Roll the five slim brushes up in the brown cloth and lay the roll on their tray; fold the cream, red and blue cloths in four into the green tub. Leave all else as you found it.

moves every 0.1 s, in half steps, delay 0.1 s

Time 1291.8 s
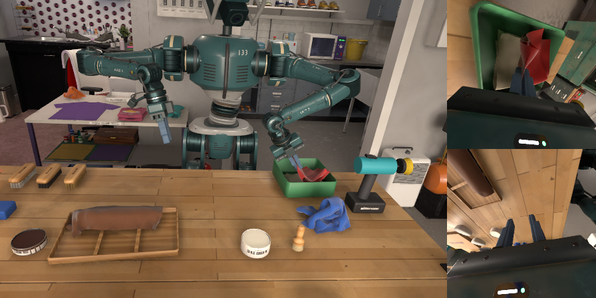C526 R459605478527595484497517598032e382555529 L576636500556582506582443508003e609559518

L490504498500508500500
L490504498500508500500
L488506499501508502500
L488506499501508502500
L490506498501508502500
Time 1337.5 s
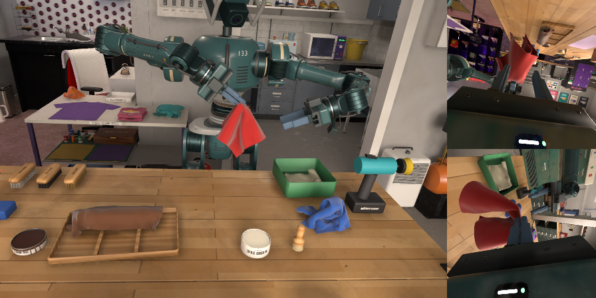C526 R517568472581558502558419502002e407533510 L546580469408538502498500400047e626564537

R489456500 L496492500501494522500e502530514
R488456499 L496492502501494522497e500540515
R490454498 L495496502501496522500e499538512
R490454498 L494496501499498522497
R488454499 L489496500499498522500e491540504
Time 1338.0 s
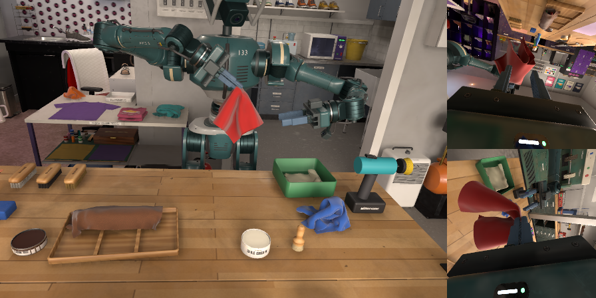C526 R514558472581558502558419502002e406531512 L545578469402522497503500400040e626572541

R488452499 L483498501500500524497e485552505
R488450499e500492504 L477500502499500527500e478554501
R488448499e500498500 L474498500499500527497e476554500
R486448497 L470498502499500529500e471558499
R486448497 L468500501499500529496e467560499
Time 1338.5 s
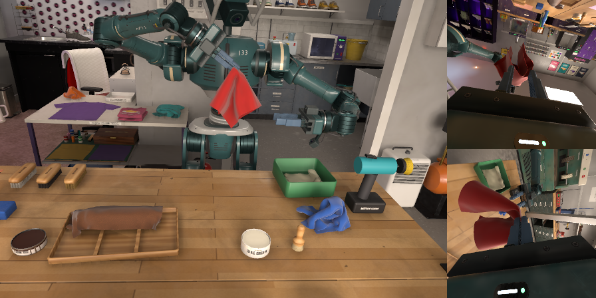C526 R510543472581558502558419502002e406528513 L540578470400496497503500400031e622585542

R488450499 L468500501499500527500e462560499
R491456500 L470498502500500524497e459556501
R491464500 L477500502500500520500e463546501
R493472499e504500498 L483500501500500515500e470536502
R496484500 L491500500
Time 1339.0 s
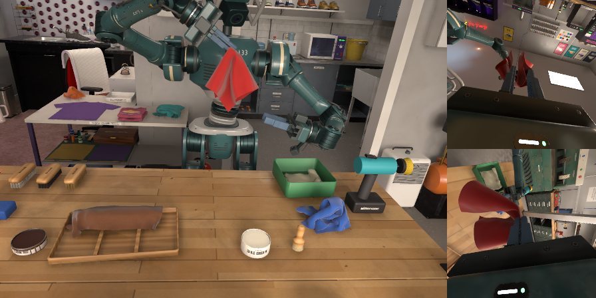C526 R507530471581558502558419502002e407523514 L532578470404473497503500400024e612600542

hold
hold
hold
hold
hold
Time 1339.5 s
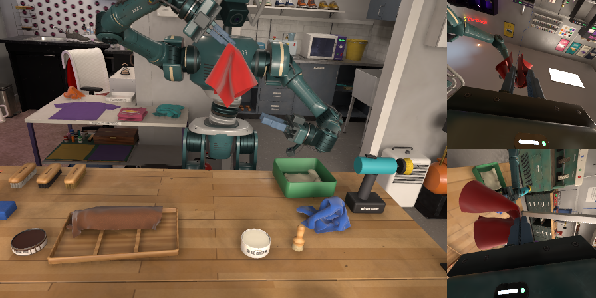C526 R507528471581558502558419502002e407524514 L531578470405469497503500400024e610602542

hold
hold
hold
hold
hold
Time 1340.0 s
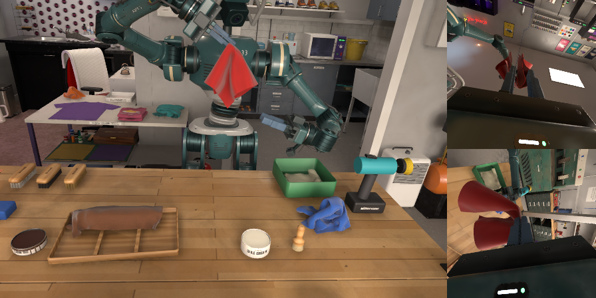C526 R507528471581558502558419502002e407524514 L531578470405470497503501400024e610602542

hold
hold
hold
hold
hold
hold
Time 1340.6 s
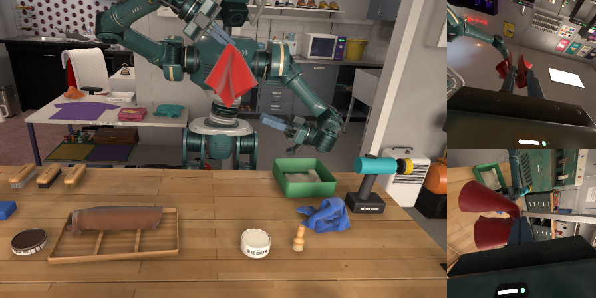C526 R507528471581558502558419502002e407524514 L531578470405470497503500400024e610602542

hold
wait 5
L492498506503500503500
L484498514508500508500e488520512
L480496520510502509500e481532517
L477496521511502510497e478534520
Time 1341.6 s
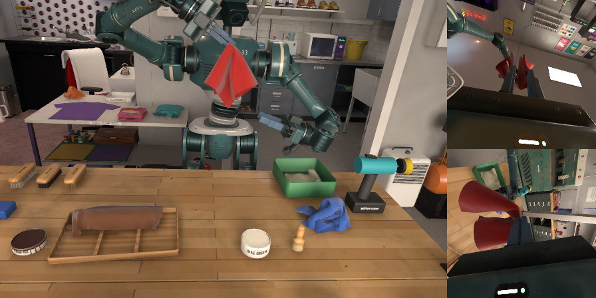C526 R507528471581558502558419502002e407524514 L529577472406466496503505400024e609604543

L475496522514502511500e475534522
L473494523514502511497e471536524
R500502500 L474494520514502511500e470536522
L475494518511500510500e468532521
L473492514510500509500e465530515
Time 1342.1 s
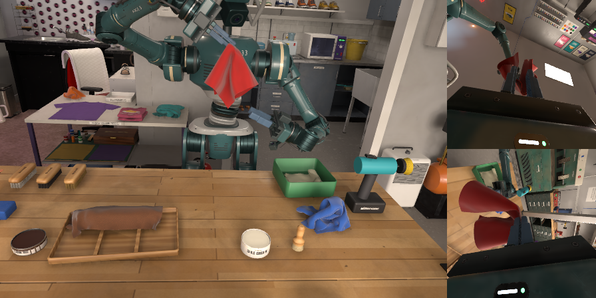C526 R507528471581558502558419502002e407524514 L522576478410457492500517401020e602614549

L472490510510502509500e464528512
L471486508510502509500e462526508
L473484508508500509497e462522508
L473482508508500508500e471516504
L475484507508500508500
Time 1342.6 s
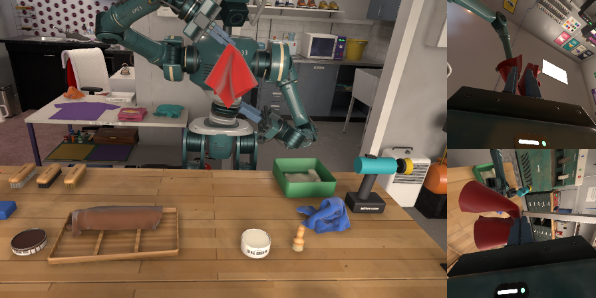C526 R507528471581558502558419502002e407524514 L514572480414451489498526403017e592621552

L478486505507502506500
L484490503506502504500
L492494501
hold
hold
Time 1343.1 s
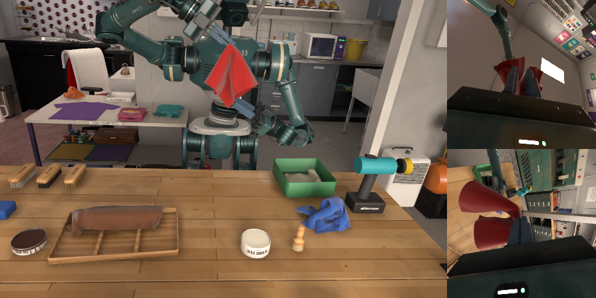C526 R507528471581558502558419502002e407524514 L510569481415448487496530405017e588623552

L501498502
L499494503
L499492503
L501492502
L502490499
L501488497
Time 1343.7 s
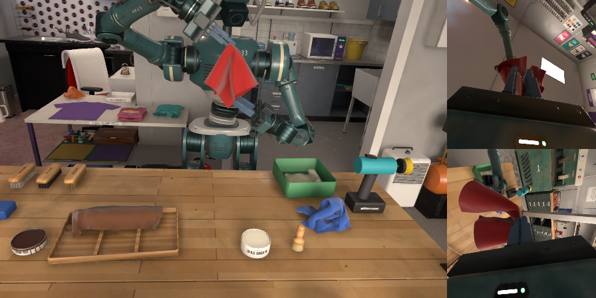C526 R507528471581558502558419502002e407524514 L510568482415448487496530405017e589623552

L500486496
L500484496
L500482496
L499484494
L499488494
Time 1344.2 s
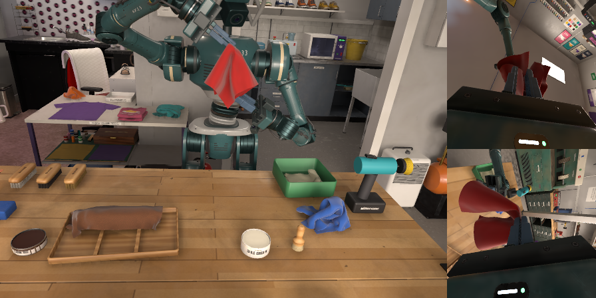C526 R507528471581558502558419502002e407524514 L510564481415448487496530405017e589621549

L500490496
hold
L500498500
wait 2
L497498499500500500497
L497496499
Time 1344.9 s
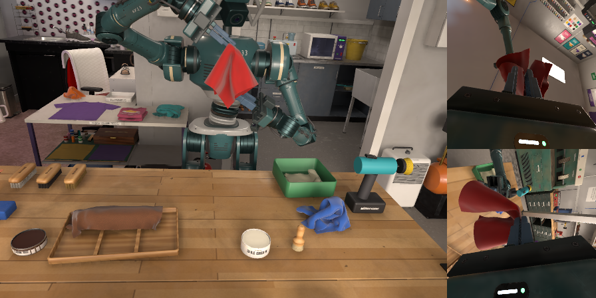C526 R507528471581558502558419502002e407524514 L510562480415448487496530405017e589620547

L496496500500500500495
L496496500
hold
hold
L500500500500500500497
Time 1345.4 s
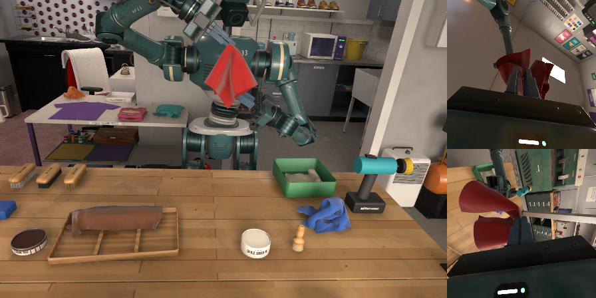C526 R507528471581558502558419502002e407524514 L509561480415448487496530405012e589620547

hold
hold
hold
L500500500500500500497
hold
L500500500500500500505
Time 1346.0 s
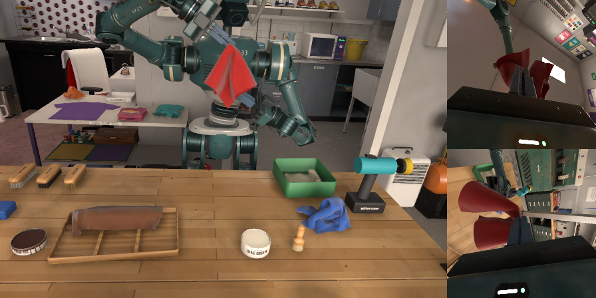C526 R507528471581558502558419502002e407524514 L509561480415448487496530405002e589620546

hold
L500500500500500500495
hold
hold
hold
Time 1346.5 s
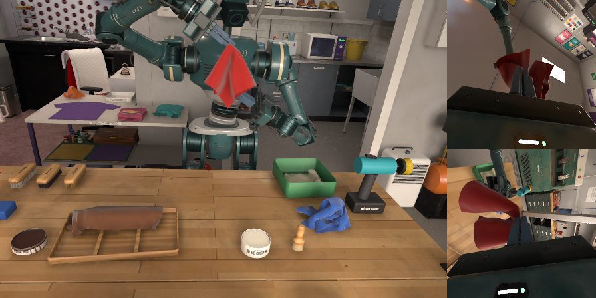C526 R507528471581558502558419502002e407524514 L509561480415448487496530405002e589620546

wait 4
R496504500 L508498499497500493500
R490508498 L514494498493500484500e540470482
R488512497 L519490498488502477500
R486514497 L523490498486502473500
R483514496 L525490498487502471500
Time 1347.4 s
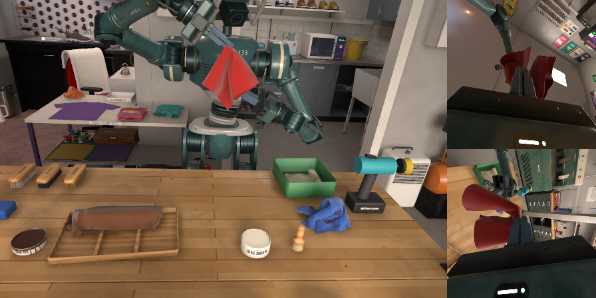C526 R505530471581558502558419502002e406525514 L511559479410457490498526403002e596615543

R483516496 L526488500486502469500
R484518498 L527486497486502467500
R486518497 L527486497487502466500
R489520496 L523486498491502465500
R494520496 L523488497496502465500e537432479
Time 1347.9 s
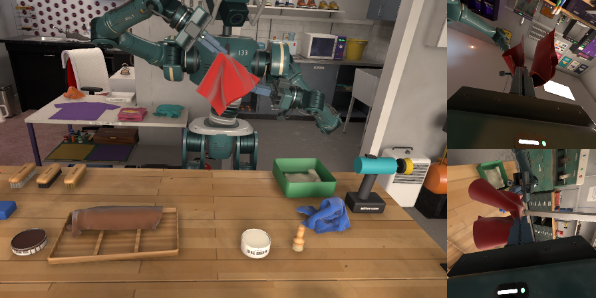C526 R501534470581558502558419502002e402529515 L519556479401485496502513401002e609600537

R497522497 L523488497498502466500e531432480
R498524496 L520488496501502467500e522438480
R500526491 L518486496503502466500e514440477
R500528489 L520486496504504465500e505440472
R500532489 L519486494506504464500e500440470
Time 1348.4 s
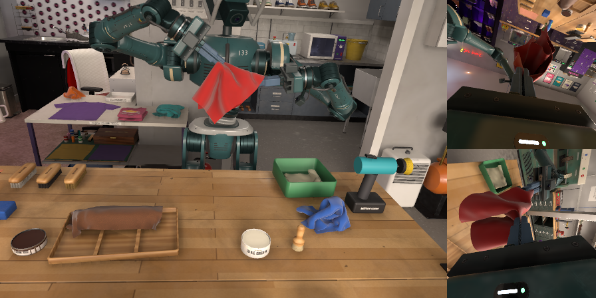C526 R500541469581558502558419502002e401532515 L524552478402517498504511401002e616582531

R500532489 L519484494506504464500
R500530489 L515484494504506465500
R500532489 L513486494504506465500
R500532491 L513488494504506465500
R500530491e499506498 L511488495505506467500
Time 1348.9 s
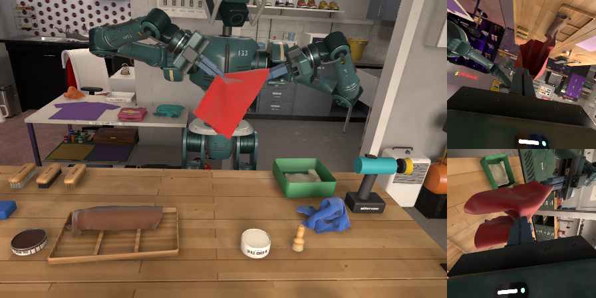C526 R500549466581558502558419502002e401536513 L529549477411546504503515401002e613567522

R502528490 L507488495503506468500
R503526492 L505488496503504468500
R506528493 L504490494503504468500
R508528492 L504488494503506468500
R509528492 L504490494502508469500
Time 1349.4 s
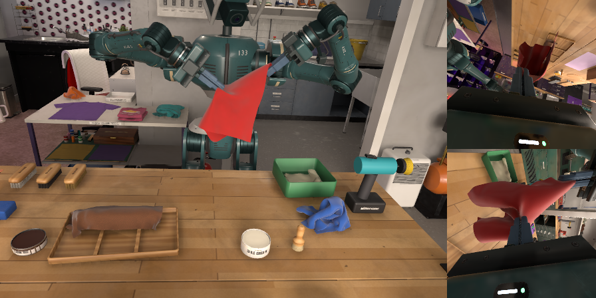C526 R501557464581558502558419502002e401539512 L531545475430571511504519402002e605553514

R511528491 L503490497502506471500e468444486
R512526493 L503490497503504472500e473440494
R510522493 L505490496502504475500e475444498
R507518495 L503492497500504480500e477456497
R505516496 L503492497500504485500e483466501
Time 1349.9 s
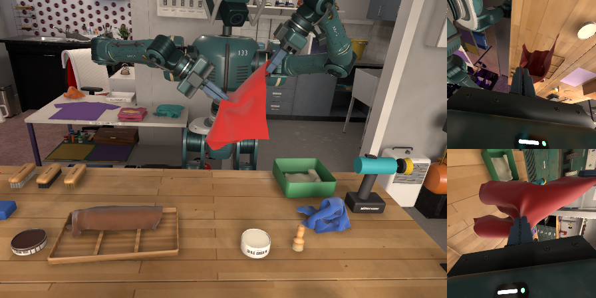C526 R504564462582558503558418502002e403542510 L532543474455588517504521402002e596538511

L502496499500502491500
hold
hold
hold
hold
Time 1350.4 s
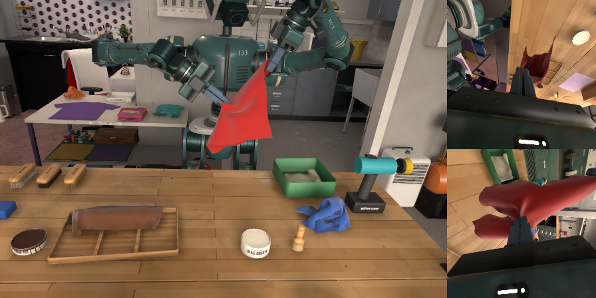C526 R505566461582558503558418502002e404543509 L532542473463591518504521402002e594534511

R500500500500500500500
hold
hold
hold
R497502499501500502510
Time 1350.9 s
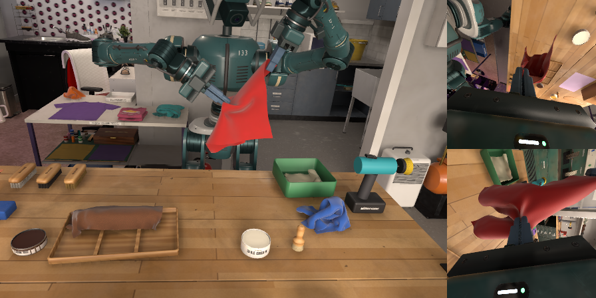C526 R505566461582557503557418502002e404543509 L532542473463591518504521402002e594534511

R497502499501500502507
hold
R500498500500500500497
hold
R501498502500500500508 L500500500
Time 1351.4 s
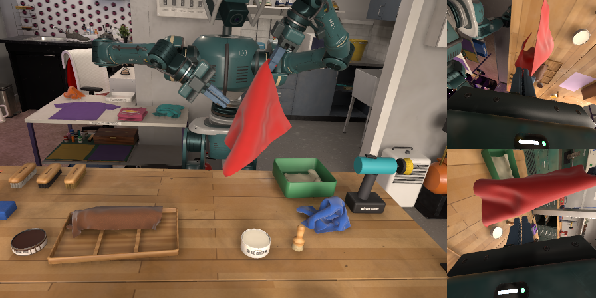C526 R505566461581558503558418502001e404543509 L532542473462591518504521402002e594534511

hold
hold
R500500500500500500508
hold
hold
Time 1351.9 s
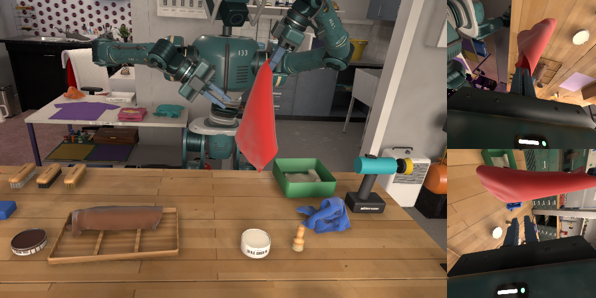C526 R505566461581558503558419502017e404543509 L532542473462591518504521402002e594534511

hold
R497500499
R493498499498500501500
R486494497
R479488498
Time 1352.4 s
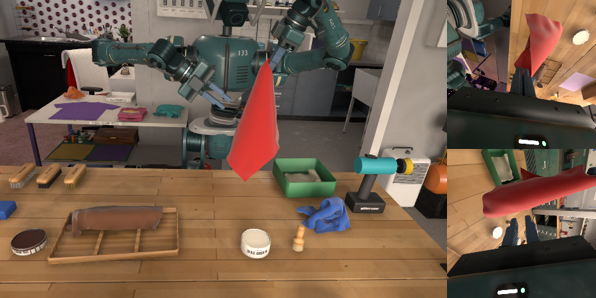C526 R504566461581558503558419502016e404543510 L532542473462591518504521402002e594534511

R474486500500502500503
R471486499
R471486499
R476488500
R478494501500498500500
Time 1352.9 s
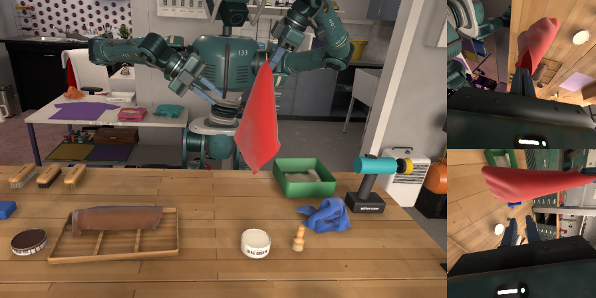C526 R497563461581558502558419502019e400542512 L532542473462591518504521402002e594534511

R480500500498496501500
R483504501496496500500
R486508502491492500500
R484510503487488499500
R484512503483486501500
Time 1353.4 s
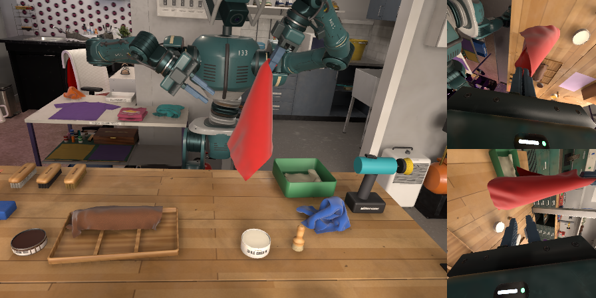C526 R492563461581558503558419507019e397544514 L532542473462591518504521402002e594534511

R485516505480484500500e492504506
R486518504480482500500e489508509
R486518504478482499500
R486520504476480500500
R487522506473480499503
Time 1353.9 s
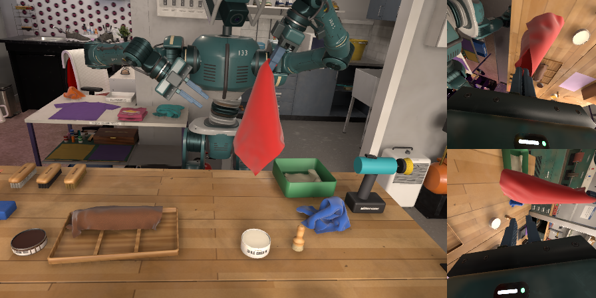C526 R488567462581558504554422531019e395547516 L532542473462591518504521402002e594534511

R490522507473480499500
R491520504471480499500
R491520504471482499500
R493520505473484499500
R495520504476486500500
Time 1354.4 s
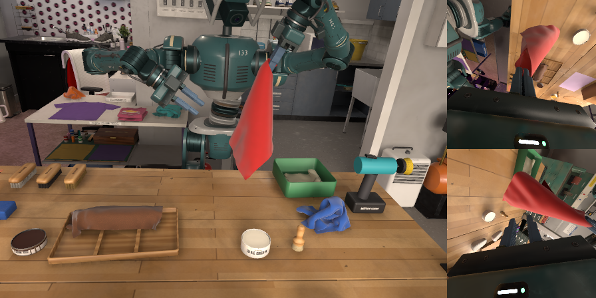C526 R485572463581559504545434560022e392552518 L532542473462591518504521402002e594534511

R499518503477486497500
R500518504476488495500
R500520504475490493500e488512512
R500518504474488492500
R499520503474488490500
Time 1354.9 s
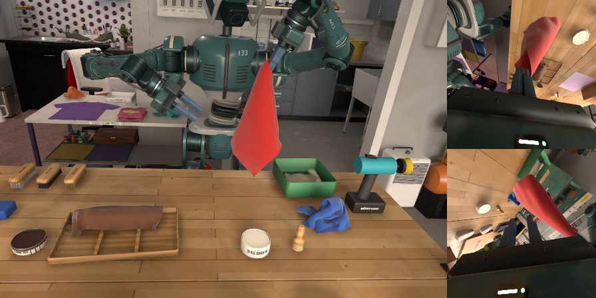C526 R485578464583556500534449579022e389556520 L532542473462591518504521402002e594534511

R501520502475486487500
R499520503475486487500
R499520503474486485500
R500520504473486483500
R502520504473486483500
